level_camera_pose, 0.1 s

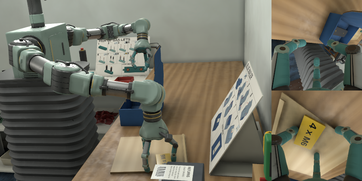R 18 560 968, 0 100 0, -100 0 2, 101, tips 0 -59 147, 51 29 147, -51 29 146. L 2 411 1696, -7 87 -49, 65 -34 -68, 62, tips 0 39 147, 34 -19 147, -33 -19 147. Base. Camera 583, -3 30 95, 100 9 0
R504640492500600500400500502101t500500500i500500500m500500500 L500603674493587451565466432062t500500500i500500500m500500500 B500500500

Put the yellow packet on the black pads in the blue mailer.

R504640492500600500400500502098t500503500i498499500m503499500
